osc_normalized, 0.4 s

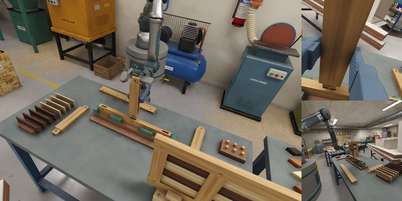R 657 198 996, 96 -4 -26, -4 -100 0, 49. Base. Camera 1276 507 1535, -74 -24 -63, -39 92 10

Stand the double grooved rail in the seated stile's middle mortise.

[-0.001, -0.008, -0.002, 0.000, 0.000, 0.000, 0.12, 0.000, 0.000, 0.000]
